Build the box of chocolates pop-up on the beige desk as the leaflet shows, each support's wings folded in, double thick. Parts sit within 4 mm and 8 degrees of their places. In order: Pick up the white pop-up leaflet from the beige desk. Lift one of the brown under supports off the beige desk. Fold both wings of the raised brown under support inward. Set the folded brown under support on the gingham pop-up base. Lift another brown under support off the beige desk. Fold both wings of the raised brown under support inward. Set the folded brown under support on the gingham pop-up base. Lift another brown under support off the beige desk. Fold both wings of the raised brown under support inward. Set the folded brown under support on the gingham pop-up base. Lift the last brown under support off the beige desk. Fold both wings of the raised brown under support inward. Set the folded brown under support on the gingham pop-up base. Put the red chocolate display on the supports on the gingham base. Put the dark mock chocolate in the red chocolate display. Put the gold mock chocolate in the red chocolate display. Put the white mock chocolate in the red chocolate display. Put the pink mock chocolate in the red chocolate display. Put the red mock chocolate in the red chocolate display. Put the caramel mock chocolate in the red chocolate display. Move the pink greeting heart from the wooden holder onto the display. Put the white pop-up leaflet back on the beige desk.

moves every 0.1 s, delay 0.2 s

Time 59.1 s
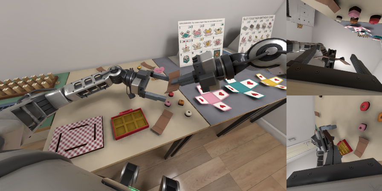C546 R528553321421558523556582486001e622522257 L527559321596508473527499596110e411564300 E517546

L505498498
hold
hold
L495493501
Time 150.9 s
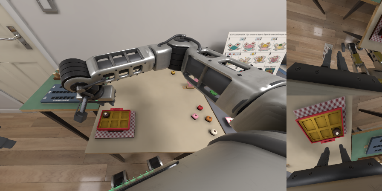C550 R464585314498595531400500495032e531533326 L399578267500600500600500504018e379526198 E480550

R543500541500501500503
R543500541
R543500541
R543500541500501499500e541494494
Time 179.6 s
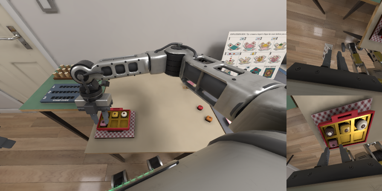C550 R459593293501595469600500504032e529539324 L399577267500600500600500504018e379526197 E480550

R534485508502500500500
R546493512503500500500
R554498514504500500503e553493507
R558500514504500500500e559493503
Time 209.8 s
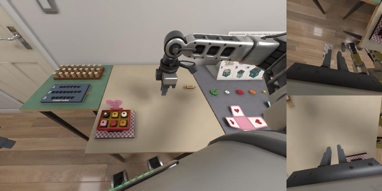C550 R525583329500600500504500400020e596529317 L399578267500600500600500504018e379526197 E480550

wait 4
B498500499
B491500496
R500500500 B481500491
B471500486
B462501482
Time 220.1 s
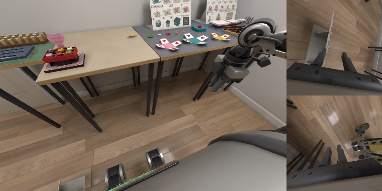C550 R579575329500600500504500400020e626526275 L388684194473579445419451469050e391572210 E480550

R500519500e500520500 L500519500e500520500
R500520500e500520500 L500519500e500520500
R500519500e500519500 L500519500e500519500
R500518500e500519500 L500518500e499519499
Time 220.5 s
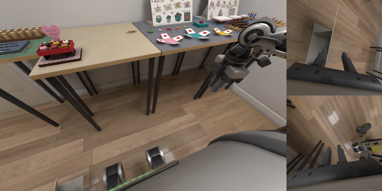C550 R579575329500600500504500400020e626525275 L388684194473579445419451469050e392570210 E480550

R500515500e500520500 L500515500e497516498
R500511500e500516501 L500510500e497512498
R500505500e500508501 L500505500e498506500
L500502500e500502501
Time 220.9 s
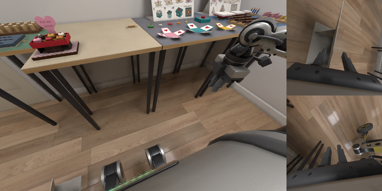C550 R579574329500600500504500400020e626525275 L388683194473579445419451469050e391570209 E480550

Le501501500
hold
hold
hold
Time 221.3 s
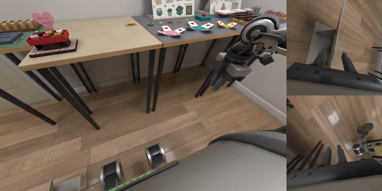C550 R579573329500600500504500400020e626525275 L388682194473579445419451469050e390569209 E480550

L498504499
L495508498
L493512497
L491516497
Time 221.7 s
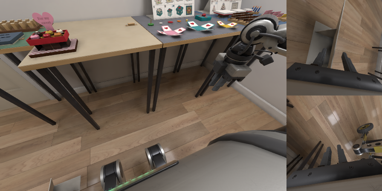C550 R579573329500600500504500400020e626525275 L387683193473579445419451469050e391569209 E480550

L490519497
L490519496
L492515497
L494511498
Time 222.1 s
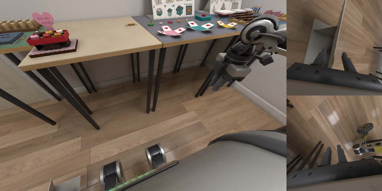C550 R579573329500600500504500400020e626525275 L384690192473579444419451469050e395575211 E480550

hold
hold
hold
hold
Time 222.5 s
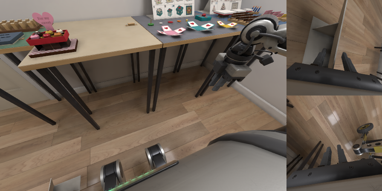C550 R579573329500600500504500400020e626525275 L382694191473579445419451469050e399579212 E480550

L500500500500500501460
L500501500500500501460
L500501500500500500465
hold
hold
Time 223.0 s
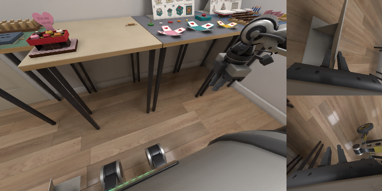C550 R579573329500600500504500400020e626525275 L382694191473579445419450469010e399579212 E480550

hold
hold
L500497500
L500494500
L499489500
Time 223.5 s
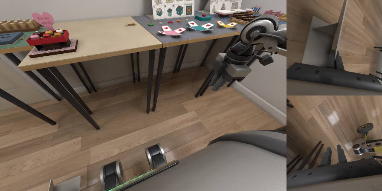C550 R579573329500600500504500400020e626525275 L381694191473579445419450469003e399579212 E480550

L499486500
L500487500
L500490500
L500495500
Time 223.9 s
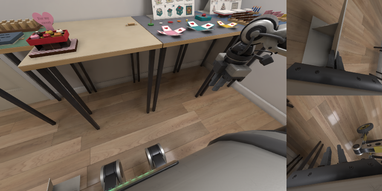C550 R579573329500600500504500400020e626525275 L382690191473579445419451469003e395575211 E480550

hold
hold
hold
hold
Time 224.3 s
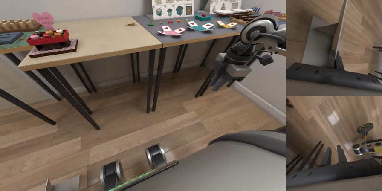C550 R579573329500600500504500400020e626525275 L382688191473579445419451469003e394573210 E480550

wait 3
R500497500e500497500 L500496500e500497502
R500493500e500493500 L500492500e500493502
R500489500e500488500 L499488500e500489501
R500486500e500485500 L500485499e501486500
R500482500e500482500 L500481500e501482500
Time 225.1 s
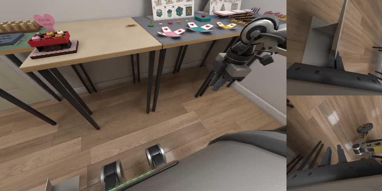C550 R579573329500600500504500400020e626526275 L382688191473579445419451469003e394574210 E480550

R500479500e500478500 L500478500e500479500
R500476500e500477500 L500476500e498477500
R500473500e500479501 L499472500499500501500e496474498
R500476500e500480501 L499475500e498476499
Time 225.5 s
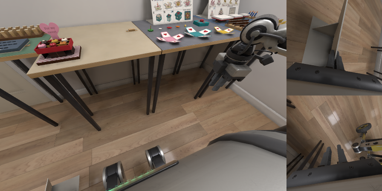C550 R579573329500600500504500400020e626526275 L382688191473579445419451469003e394574210 E480550

R500478501e500480500 L500478500e499478500
R501481500e500480500 L500480500e500480500
R501481500e500480500 L500480500e500480500
R500482500e500481500 L500481500e500480500
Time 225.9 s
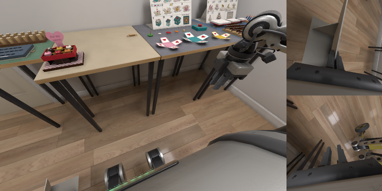C550 R579571329500600500504500400020e626526275 L382686191473579444419450469003e393573210 E480550

R500482500e500482500 L500481500e500481500
R500482500e500482500 L500481500e500481500
R500481500e500481500 L500480500e500480500
R500481500e500480500 L500480500e500480501
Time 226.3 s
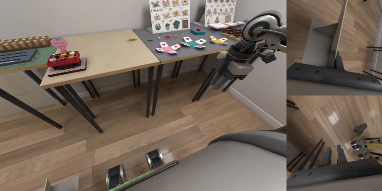C550 R579571329500600500504500400020e626526275 L382686191473579444419450469003e392573210 E480550

R500481500e500480500 L499480500e500480501
R500481500e500481500 L500481500e500481500
R500483500e500482500 L500482501e501482500
R500481500e500481500 L500480500e500480500
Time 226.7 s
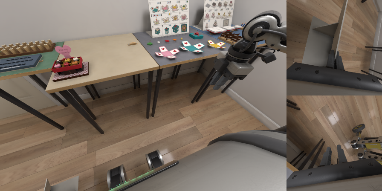C550 R579571329500600500504500400020e626526275 L382686191473578444419450469003e392573210 E480550

R500480501e500480500 L500479500e499479500
R500482500e500481500 L500481500e500481500
R500482500e500482500 L500482500e501482500
R500481500e500481500 L500481500e501481500
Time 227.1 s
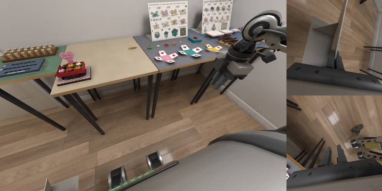C550 R579571329500600500504500400020e626526275 L382686191473579444419450469003e392572210 E480550

R501481500e500480500 L500480500e500480500
R501482500e500481500 L500481500e500480501
R500480500e500482500 L500479500e499479500
R500480500e500481500 L500480500e500480500
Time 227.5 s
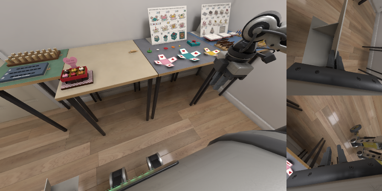C550 R579572329500600500504500400020e626525275 L382686191473579444419450469003e393572210 E480550

R500481500e500480500 L499480500e500480500
R500482500e500480500 L500481500e500481500
R500483500e500482500 L500482500e500481500
R500483500e500483500 L500482500e500482500
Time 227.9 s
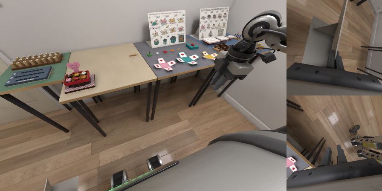C550 R579571329500600500504500400020e626526275 L382686191473578444419450469003e393573210 E480550

R500482500e500482500 L500481500e500481500
R500481500e500481500 L500480500e500480500
R500481500e500481500 L500480500e500480500
R501481500e500481500 L500480500e500480500
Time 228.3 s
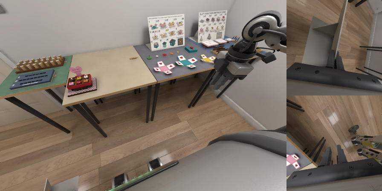C550 R579572329500600500504500400020e626526275 L382686191473579444419450469003e392573210 E480550

R501481500e500481500 L500480500e500480500
R500481500e500481500 L500481500e500481500
R500483500e500482500 L500483500e501483501
R500487500e500482500 L500486501e503485502
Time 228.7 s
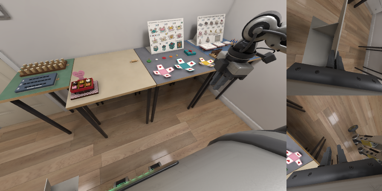C550 R579572329500600500504500400020e626526275 L382686191473579444419450469003e392573210 E480550

R500491501e500485500 L500490501e504489502
R500495500e500491500 L500494500e503494501
hold
hold
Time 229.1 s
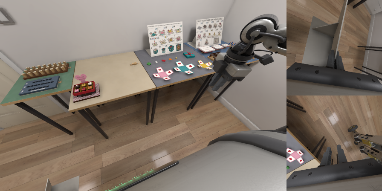C550 R579573329500600500504500400020e626525275 L382688191473578444419450469003e394574210 E480550

L500494506501498500500
L498488512501496499500
L497481521501494499500
L497475529502492498500
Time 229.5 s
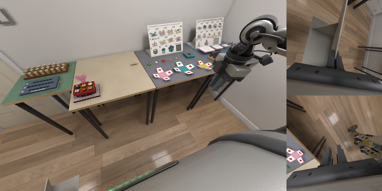C550 R579574329500600500504500400020e626525275 L382687192475579445419451467003e393573210 E480550

L495469537503489498500
L494464541504488497500
L495462544504488497500
L495462544504487497500
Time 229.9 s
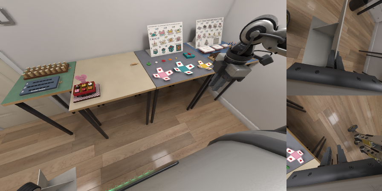C550 R579573329500600500504500400020e626525275 L380675206486582444423456455003e387564211 E480550

L495463544503487497500
L494463544504487497500
L494462544504487497500
L494462544504487497500
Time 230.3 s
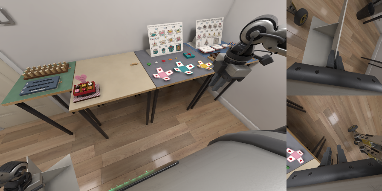C550 R579573329500600500504500400020e627525275 L377657227503586448432464436003e382553211 E480550

L494462545504488497500
L495463545504488497500
L495463545504487497500
L495462544504487497500
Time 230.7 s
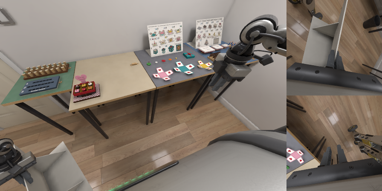C550 R579573329500600500504500400020e627525275 L374641246518588455444472422003e380549215 E480550

L498461542504488498500
L503459538504488498500
L511457532504488498500e497486504
L518455525503488498500e496483498
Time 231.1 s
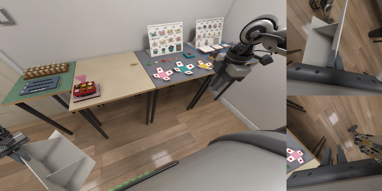C550 R579573329500600500504500400020e627525275 L373624264529589465459478411003e380546221 E480550

L524453519503488499500
L528452515503489500500
L531451514503489500500
L531451514504489499500
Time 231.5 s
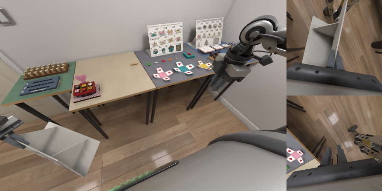C550 R579574329500600500504500400020e627525275 L380607273535590474474482405003e378541220 E480550

L530451514504489499500
L530451514503488499500
L530451515503488499500
L530451514503489500500
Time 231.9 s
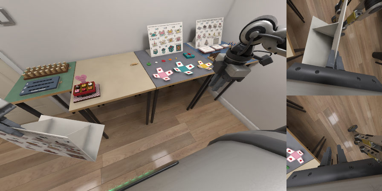C550 R579574329500600500504500400020e627525275 L393586279538591485491487401003e377535216 E480550

L531451514504489500500
L531451514504489499500
L530451515504489499500
Re500501500 L529451515503489500500e501485516
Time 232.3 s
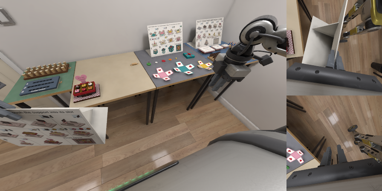C550 R579574329500600500504500400020e626525275 L407564286540592496508492401003e377531217 E480550

L529451514503489500500
L529452514504489499500
L526457513504490499500
L522463511503491499500
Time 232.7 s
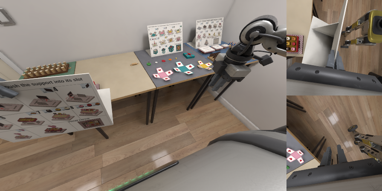C550 R579574329500600500504500400020e626525275 L421541293540591508527497404003e378523227 E480550

L516473508502494500500
L510483505502496500500
L505492502
hold
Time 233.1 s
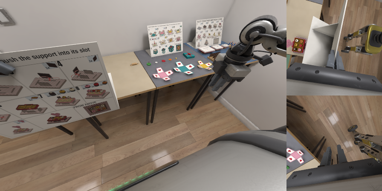C550 R579574329500600500504500400020e626525275 L428529296539591514536499407003e379519233 E480550

hold
hold
B504500505
B514500516
B524501527
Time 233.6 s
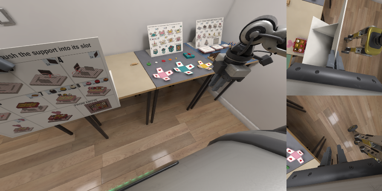C550 R579574329500600500504500400020e626525276 L428528297539591515537500407003e380518234 E480550

B525501527
L498500501 B515500515
L501498498 B509500504
L503497496501500500500 B514500499
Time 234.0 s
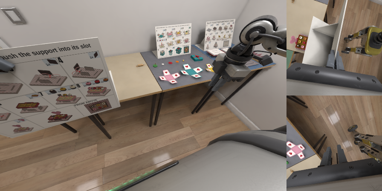C550 R579574329500600500504500400020e627525275 L428529297539591515537500407003e380518234 E480550

B527500499
B540500500
B550500500
L500499501 B557500500
